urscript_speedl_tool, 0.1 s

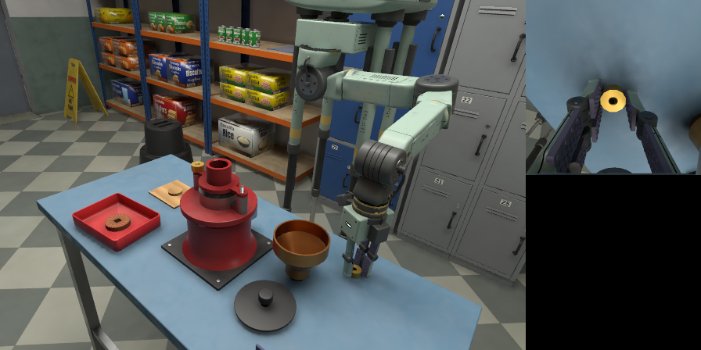R 219 491 526, 0 100 0, -92 0 -40, 26. Camera 512, 2 47 88, 100 -5 0

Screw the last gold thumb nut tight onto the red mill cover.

speedl(in_tool([0.000, 0.000, -0.020, 0.00, 0.00, 0.00]), a=5)
rq_move(255)
